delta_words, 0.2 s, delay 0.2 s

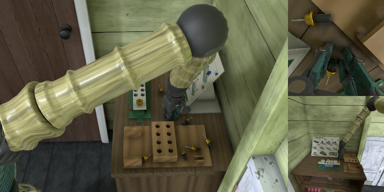R 121 1012 796, -5 99 9, -89 0 -46, 24. Base. Camera 1852, 0 74 67, 100 0 0

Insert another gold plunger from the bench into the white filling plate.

R left 1 down 5 away 1 tipaway 0 close 10 B500500500
